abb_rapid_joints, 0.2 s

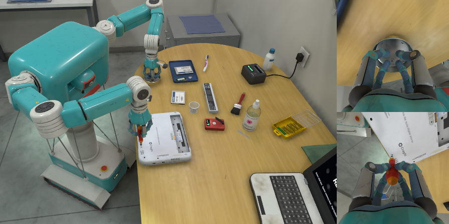R joints 105 50 -77 84 104 -94 96, 534 -165 879, 1 -1 -100, 78 -62 2, 17, tips 0 -16 121, 14 0 122, 0 14 122, -16 0 122. L joints 81 87 -71 140 -85 81 16, 333 293 775, 0 0 -100, 58 -82 0, 22, tips 0 17 123, 18 0 123, 0 -18 123, -18 0 123. Torso joints 251. Base. Camera 921 -764 1674, -30 65 -69, 90 44 3
T_ROB_R: MoveAbsJ [105.3,49.8,-76.6,84.4,103.5,-94.0,95.9], vmax, fine, tool0;
T_ROB_R: g_MoveTo 16.6;
T_ROB_R: Set_thumb [0.0,-15.6,121.5];
T_ROB_R: Set_index [13.9,0.0,122.1];
T_ROB_R: Set_middle [0.0,14.4,122.0];
T_ROB_R: Set_ring [-16.2,0.0,122.0];
T_ROB_L: MoveAbsJ [81.4,87.3,-70.6,139.9,-85.0,80.7,16.2], vmax, fine, tool0;
T_ROB_L: g_MoveTo 21.7;
T_ROB_L: Set_thumb [0.0,17.5,123.2];
T_ROB_L: Set_index [17.6,0.0,123.2];
T_ROB_L: Set_middle [0.0,-17.7,123.1];
T_ROB_L: Set_ring [-17.5,0.0,123.3];
Set_torso [250.6];
Set_base [0.0,0.0,0.0];

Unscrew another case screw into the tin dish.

T_ROB_R: MoveAbsJ [106.5,49.8,-78.4,83.7,104.9,-93.4,125.0], vmax, fine, tool0;
T_ROB_R: g_MoveTo 1.9;
T_ROB_R: Set_thumb [0.0,14.2,97.6];
T_ROB_R: Set_index [-25.1,7.0,87.0];
T_ROB_R: Set_middle [5.0,-25.6,85.0];
T_ROB_R: Set_ring [22.8,8.0,88.0];
T_ROB_L: g_MoveTo 21.8;
T_ROB_L: Set_thumb [0.0,17.6,123.2];
T_ROB_L: Set_index [18.1,0.0,123.6];
T_ROB_L: Set_middle [0.0,-17.8,123.0];
T_ROB_L: Set_ring [-17.9,0.0,123.5];
